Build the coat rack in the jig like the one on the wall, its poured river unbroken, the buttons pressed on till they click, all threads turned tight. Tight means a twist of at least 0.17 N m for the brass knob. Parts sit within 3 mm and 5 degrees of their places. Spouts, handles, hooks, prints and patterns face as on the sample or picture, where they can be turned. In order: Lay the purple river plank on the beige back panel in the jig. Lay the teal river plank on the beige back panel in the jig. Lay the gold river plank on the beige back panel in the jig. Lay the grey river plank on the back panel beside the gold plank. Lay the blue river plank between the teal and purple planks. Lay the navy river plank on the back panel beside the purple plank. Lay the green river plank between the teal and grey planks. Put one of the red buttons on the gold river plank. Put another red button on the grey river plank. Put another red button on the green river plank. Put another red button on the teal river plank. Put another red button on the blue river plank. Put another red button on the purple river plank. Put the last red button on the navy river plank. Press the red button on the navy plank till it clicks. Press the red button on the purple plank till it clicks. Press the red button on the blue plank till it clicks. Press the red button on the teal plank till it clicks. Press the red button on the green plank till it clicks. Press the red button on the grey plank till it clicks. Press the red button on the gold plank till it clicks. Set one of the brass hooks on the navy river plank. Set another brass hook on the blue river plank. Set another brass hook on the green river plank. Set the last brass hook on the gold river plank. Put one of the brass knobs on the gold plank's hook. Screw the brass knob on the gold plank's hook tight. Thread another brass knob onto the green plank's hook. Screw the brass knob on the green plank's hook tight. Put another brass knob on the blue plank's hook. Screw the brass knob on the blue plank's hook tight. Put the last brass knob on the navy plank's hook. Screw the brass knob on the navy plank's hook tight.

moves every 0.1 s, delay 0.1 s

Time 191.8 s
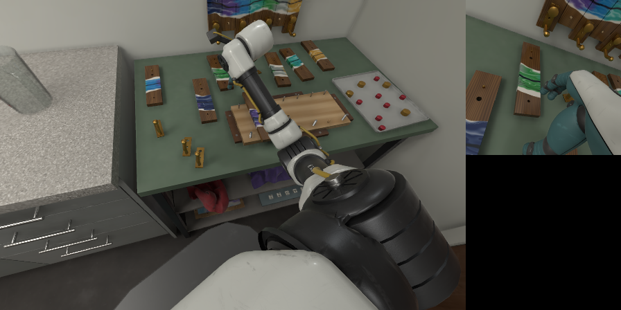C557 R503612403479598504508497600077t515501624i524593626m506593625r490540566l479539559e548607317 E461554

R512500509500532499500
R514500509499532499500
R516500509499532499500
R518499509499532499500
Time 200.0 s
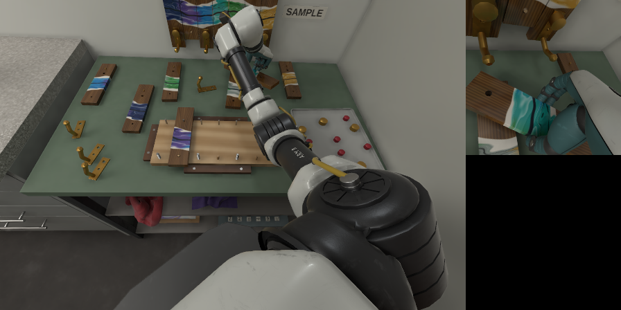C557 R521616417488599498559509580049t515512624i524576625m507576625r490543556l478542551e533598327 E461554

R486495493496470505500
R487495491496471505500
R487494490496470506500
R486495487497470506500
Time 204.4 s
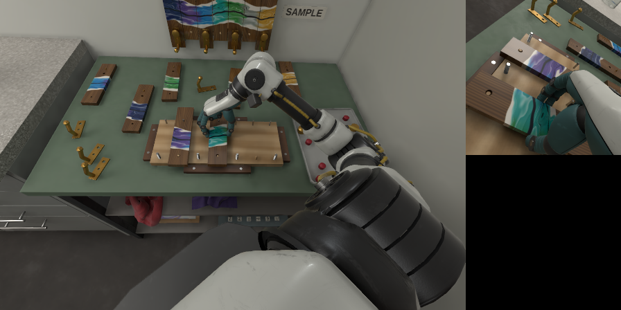C557 R493623349499598482400499499049t515512624i524576625m507576625r490543556l478542551e577598312 E461554

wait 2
Rt501510499i500495499m499496499
R500497499t499500500i500499500m500499500
R500496499t500498500i500502500m500502500
R499494499t500496500i500504500m500504500
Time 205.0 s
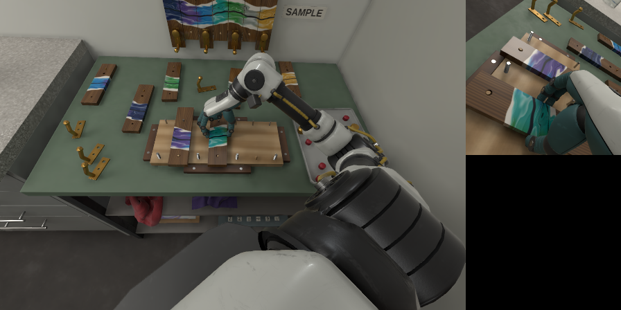C557 R493622349499598482400499499051t515510624i524576625m506576625r490543556l478542551e577597312 E461554

R499489499t500491500i500513500m500512500r500499502l500499501
R500483500t500489499i500515500m500514500r500497503l501497503
R500475504t500494500i500511500r500498506l500499504
R499471510500501500500t500499500m500505500r500499504l500499503
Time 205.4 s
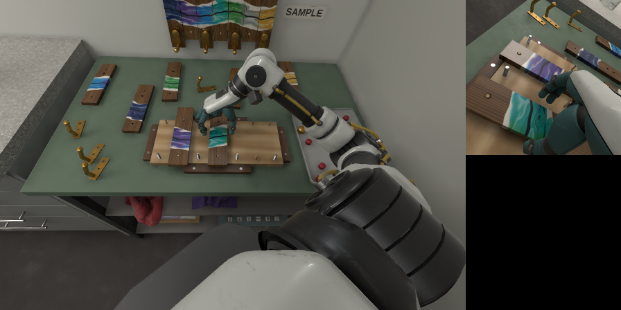C557 R493618350499598482400499499074t515500624i524590625m506589625r490541558l478540553e577594315 E461554

R499477528500504500500l501499505
R499487545500507500500r500500502l501499504
R501496554499510500500t500501500r500500502l501500504
R505500555500513500500r500500502l500500502
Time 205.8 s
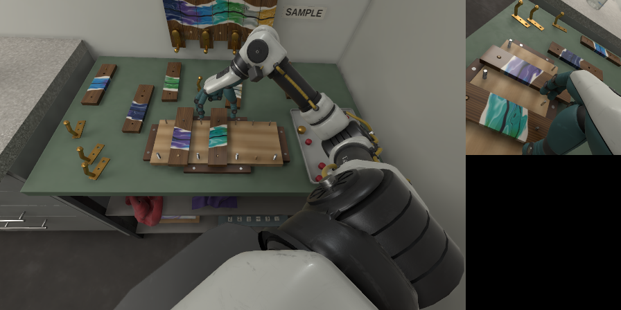C557 R493610364497598482400498506077t515501624i524592625m506592625r490540563l479539558e566595321 E461554

R510502555501518500500r500500502
R514501552501522500500r500500502
R518501550501526500500r500500502
R521502546501530500500
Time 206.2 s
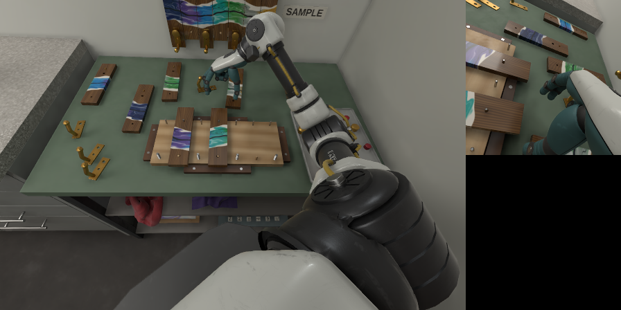C557 R497611386492598482406498533076t515501624i524592625m506592625r490540565l479539560e560594324 E461554

R524502540501532500500
R525501535501533500500
R526501529501533499500
R526501524501532499500
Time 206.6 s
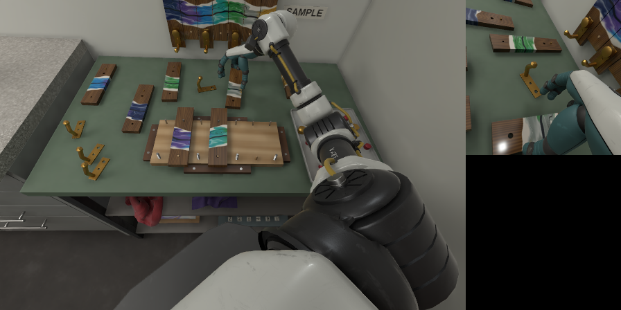C557 R505612402486598487425498566076t515501624i524592625m506592625r490540566l479539560e562593324 E461554

R526501520501532500500
R526500518501532500500
R526500515500532500500
R526500513500532500500
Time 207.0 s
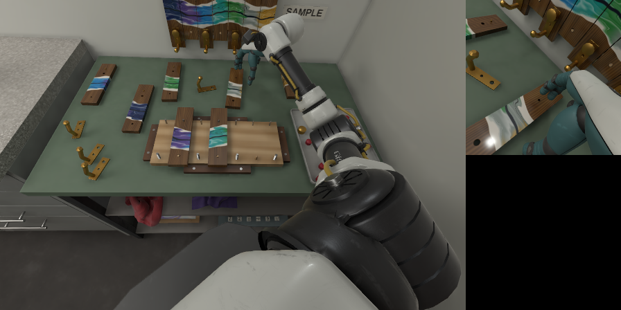C557 R518613413481598495469498595076t515501624i524592625m506592625r490540566l479539560e566594322 E461554

R525500510500532499500
R526500509500532499500
R526500508501532500500
R526500507501532500500
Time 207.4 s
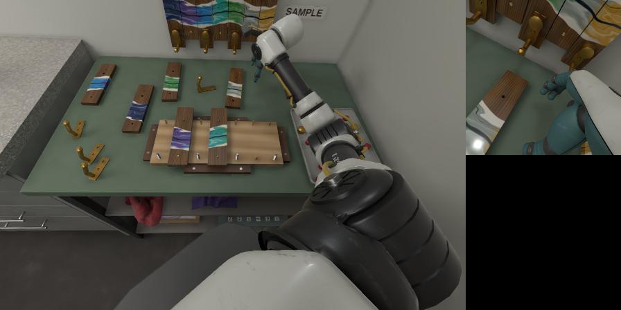C557 R529614418481598504514499599076t515501624i524592625m506592625r490540566l479539560e564596321 E461554

R526500505500531499500
R526500504500531499500
R526500503500532500500
R526500502500532500500
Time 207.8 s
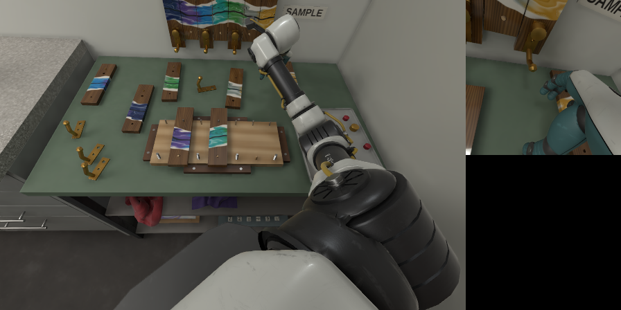C557 R540615421485598513557498582076t515501624i524592625m506592625r490540566l479539560e557598323 E461554

R526499502500532500500
R526500501499532499500
R526499500499531499500
R525500499500531500500
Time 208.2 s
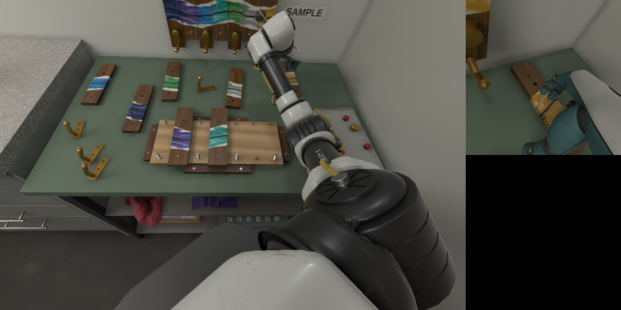C557 R551616422492598517588499548076t515501624i524592625m506592625r490540566l479539560e548595327 E461554

R523499499500529500500
R521499499500525499500
R516498499500519499500
R511499498500513500500
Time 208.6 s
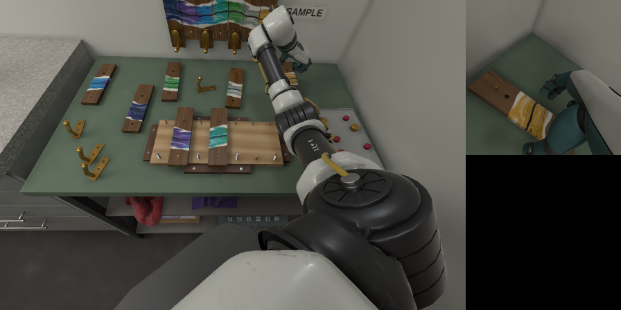C557 R560616423499598519599499514076t515501624i524592625m506592625r490540566l479539560e542590331 E461554

R505498497500507500500
hold
R500498498
hold
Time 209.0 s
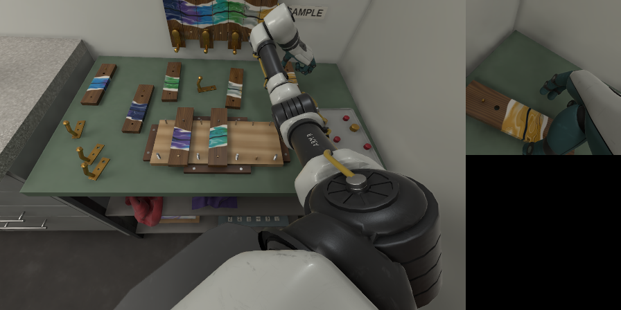C557 R563616423501598519600498502076t515501624i524592625m506592625r490540566l479539560e540587333 E461554

hold
hold
hold
R500497498
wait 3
R500507497t500505500i500495500m500495500
R500516497
R500521497t500505500i500495500m500495500
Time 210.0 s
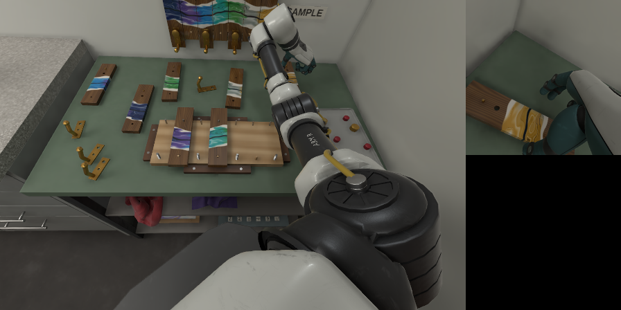C557 R563618422501598519600498502071t515504624i524590625m506590625r490540566l479539560e540589333 E461554

R500519498t500505500i500495500m500495500
R500515498t500505500i500495500m500495500
R500510498t500504500i500495500m500495500
Rt500504500i500495500m500495500
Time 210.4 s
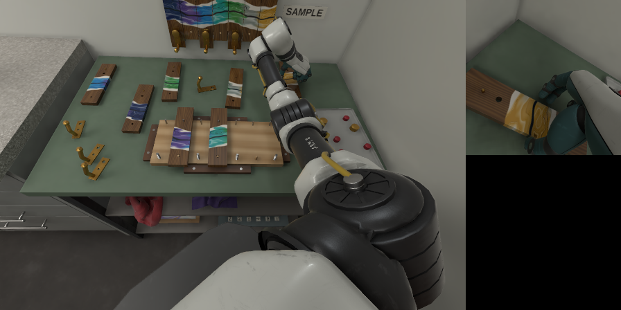C557 R563626422501598519600498502060t515509624i524584625m506584625r490540566l479539560e540590332 E461554

R499500498t500504500i500495500m500495500
Rt500504500i500495500m500495500
Rt500499500i500495500m500495500
Rt500503500i500499500m500499500
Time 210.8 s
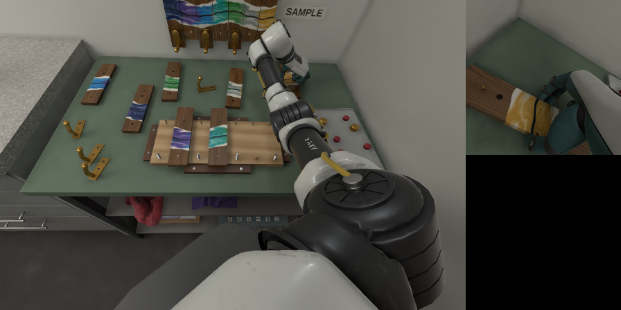C557 R563627422501598519600498502052t515512624i524579625m506579625r490540566l479539560e540591332 E461554

Rt500511499i499497499m500497499r500500498l500501498
Rt501519498i499494499m500495499r500500497l501500497
Rt501518498i499492499m500493499l501500497
Rt501518497i499490499m500491498r500500497l501501497
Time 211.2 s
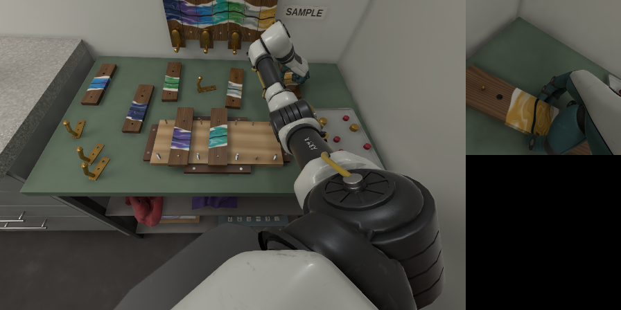C557 R563627422501598519600498502049t515514624i523578625m507579625r490540564l479539557e540591332 E461554

Rr500500497l501500498
Rr500500497l500500498
R500494498500499500500r500500497l500500498
R499488498
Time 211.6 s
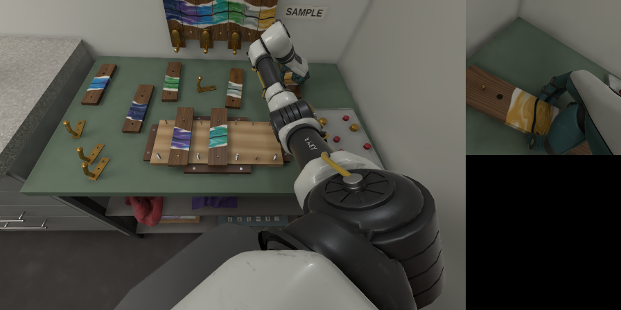C557 R563627422501598519600498502049t515514624i523578625m507579625r490540560l479539554e540591331 E461554

R493482494499494500500r500501497l500501498
R481480487496486500500
R471481481494478501500
R465483478493473502500i500490499r499501499l500501499
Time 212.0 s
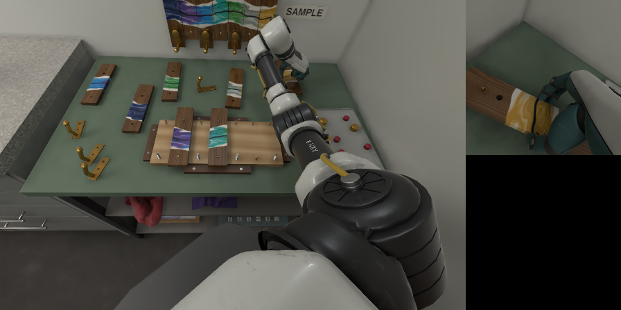C557 R559622420500599516599498512049t515514624i523578625m507578625r491541558l479540552e542593329 E461554

R463485477492471503500
R462486476492470503500
R463487477492470504500t502518498m499491499r500501499
R465489477493470505500
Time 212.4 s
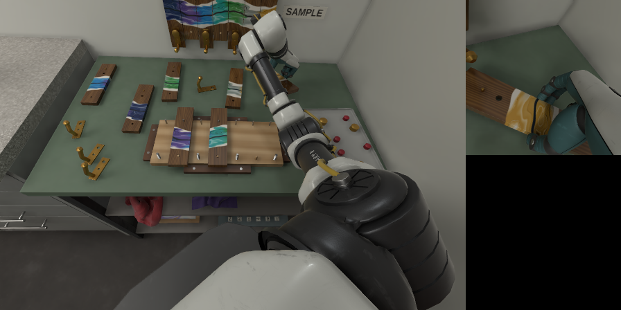C557 R542616409492600502584506555049t515514624i524578626m507578625r490542557l478541551e548600324 E461554

R466492477494470506500
R467494477494470507500
R468496478494470508500
R469496478495470509500
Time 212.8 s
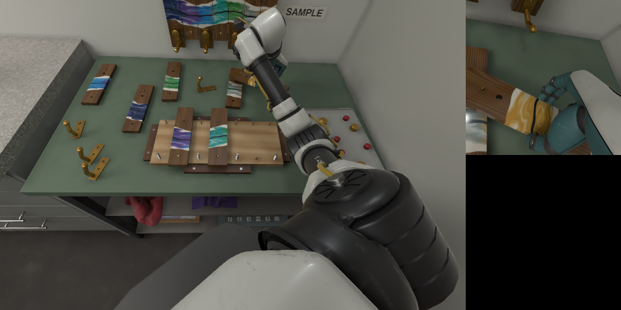C557 R528614400486598488552518583049t515514625i524578626m506578625r490542556l478541551e555601321 E461554

R471496478496470509500
R472496478497470509500
R473497478498470510500
R474497478498470510500
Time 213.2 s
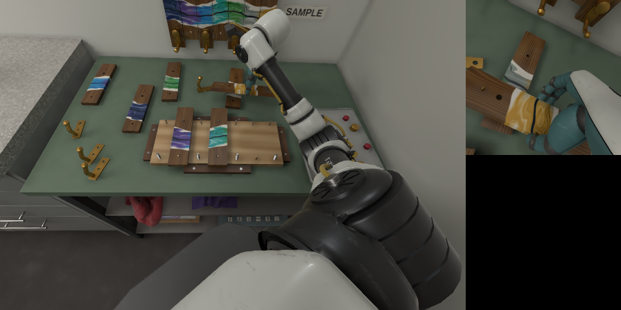C557 R516613390482595476510526596049t515514625i524578626m506578625r490542556l478541551e564598319 E461554

R476497479498470510500
R477496479499470510500
R479496479500471510500
R480496480501471510500
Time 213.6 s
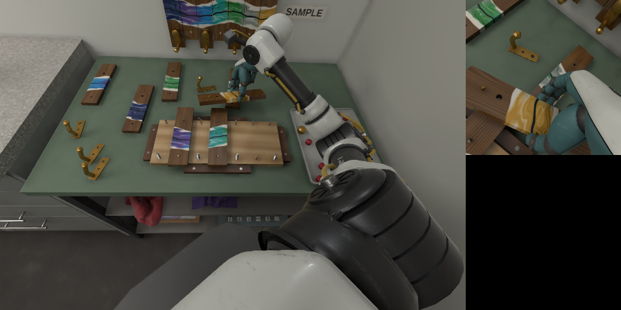C557 R506613381483592466465527590049t515514625i524578626m506578625r490542556l478541551e572594318 E461554

R482496480501471510500
R484496480502470510500
R485496480503471510500
R487496480504471509500
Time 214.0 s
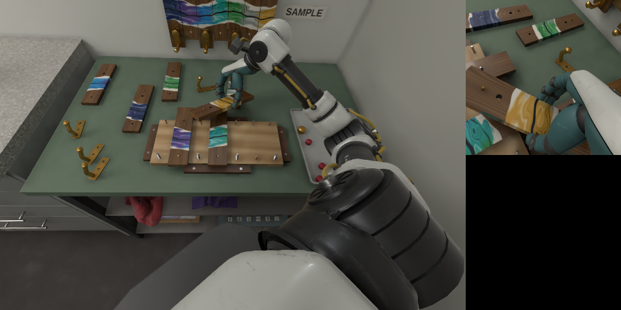C557 R499612373487591461428518567049t515514625i524578626m506578625r490542556l478541551e574592319 E461554

R489496481504471508500
R491496481505470507500
R492497480506471507500
R494496479507470506500
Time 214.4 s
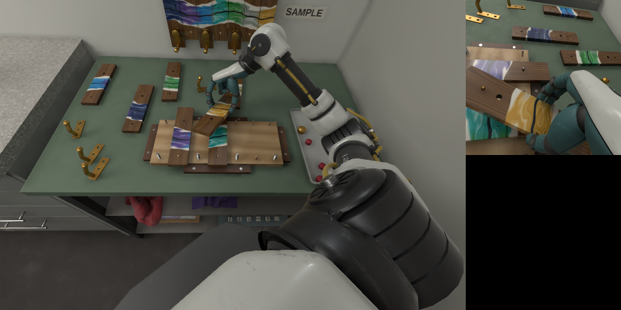C557 R495612365493593463405505531049t515514625i524578626m506578625r490542556l478541551e571593320 E461554

R496496480507470505500
R497496481508471504500
R499497482508473503500
R501497483507475502500
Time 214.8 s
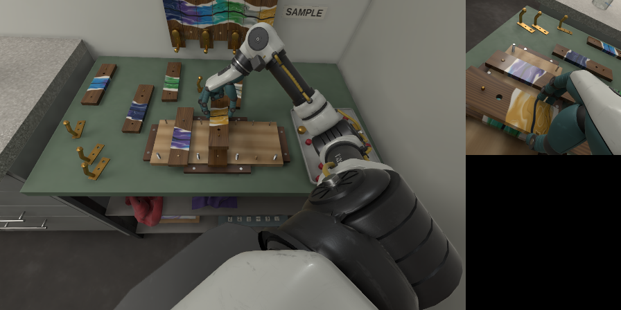C557 R494611357500596472401497489049t515514625i524578626m506578625r490542556l478541551e565596321 E461554

R501497486506480501500
R501497489505485500500
R501497493504491500500
hold
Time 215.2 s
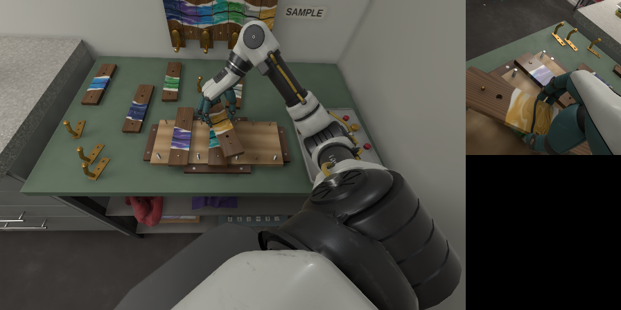C557 R495611353505598481407498462049t515514625i524578626m506578625r490542556l478541551e562598321 E461554

hold
hold
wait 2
R499499499
hold
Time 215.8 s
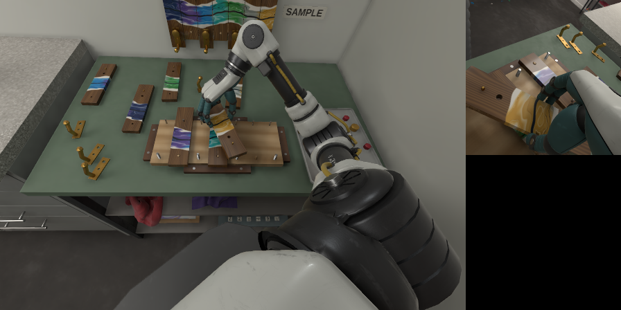C557 R495611353505598482408498461049t515514625i524578626m506578625r490542556l478541551e562598321 E461554

hold
hold
B500501496
B501502485
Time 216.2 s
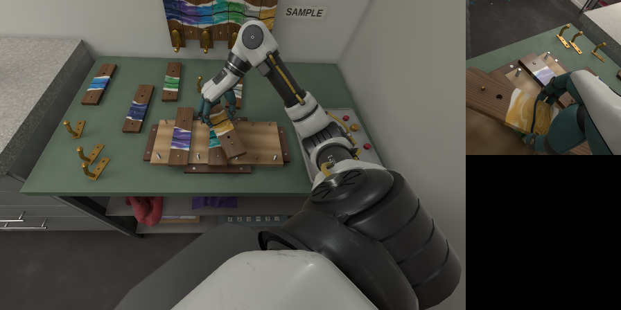C557 R495611353505598482408498461049t515514625i524578626m506578625r490542556l478541551e562598321 E461554

B503504468
B504505453
B504507442
B505508434
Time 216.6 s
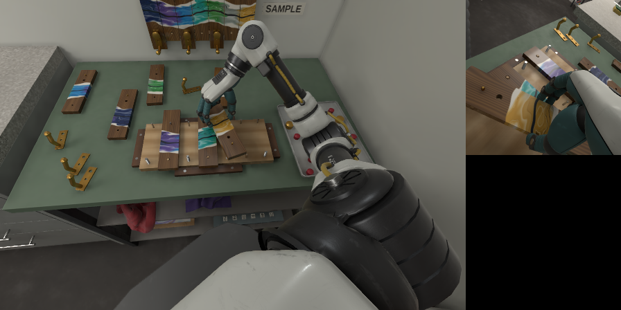C557 R495611353505598482408498461049t515514625i524578626m506578625r490542556l478541551e560598322 E461554

B506508432
B505508435
B504507440
B504506451
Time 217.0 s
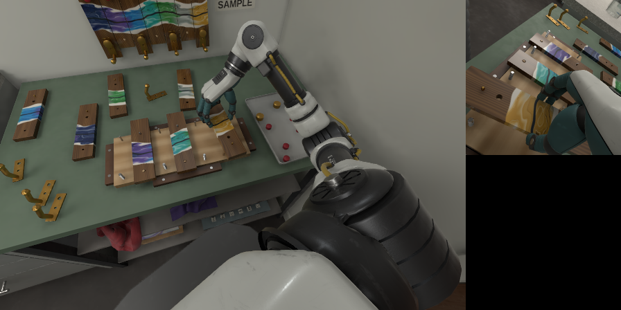C557 R495611353505598482408498461049t515514625i524578626m506578625r490542556l478541551e560598322 E461554

B503504465
B501502483
hold
hold
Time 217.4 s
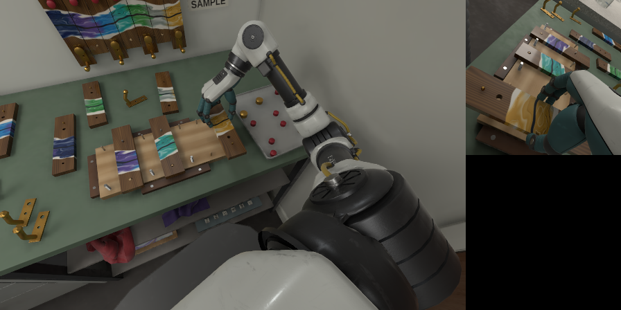C557 R495611353505598482408498461049t515514625i524578626m506578625r490542556l478541551e562598321 E461554

hold
hold
R499503498
R500507498
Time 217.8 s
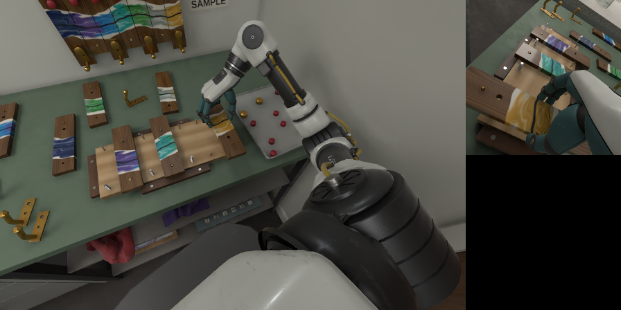C557 R495611353505598482408498461049t515514625i524578626m506578625r490542556l478541551e562598321 E461554

R500503498
hold
R499499498
R499504497
